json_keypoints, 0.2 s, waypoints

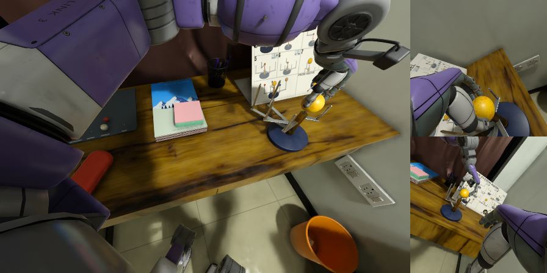R 400 -336 200, 21 15 -97, 79 56 26, 96, tips 15 -12 123, 21 106 124, 4 106 125, -13 107 122. L 585 -69 168, 0 1 -100, -87 49 0, 41, tips 15 -18 124, 24 -74 125, 6 -74 126, -10 -42 56. Base. Head 30 55. Camera 183 36 417, 50 29 -82, 50 -87 0
{"right": {"points": [374.2, -354.4, 316.3, 354.0, -368.7, 185.3, 445.6, -304.3, 215.5], "thumb": [14.9, -12.0, 123.1], "index": [21.1, 105.6, 124.2], "middle": [3.9, 106.3, 125.3], "ring": [-12.5, 106.7, 121.6]}, "left": {"points": [584.6, -69.9, 288.4, 557.9, -53.9, 168.5, 611.2, -84.2, 168.3], "thumb": [14.6, -18.1, 124.2], "index": [24.1, -74.4, 125.3], "middle": [6.1, -74.3, 125.6], "ring": [-10.0, -41.9, 56.2]}, "base": [0.0, 0.0, 0.000], "head": [0.524, 0.959]}

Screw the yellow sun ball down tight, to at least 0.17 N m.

{"right": {"points": [373.9, -354.4, 316.3, 353.7, -368.8, 185.4, 445.3, -304.4, 215.5]}, "left": {"points": [583.7, -69.2, 288.4, 569.7, -49.7, 168.5, 596.6, -87.7, 168.2], "thumb": [15.7, -33.7, 121.3], "index": [23.0, -64.9, 123.5], "middle": [6.1, -65.8, 122.5], "ring": [-9.9, -41.2, 56.5]}}
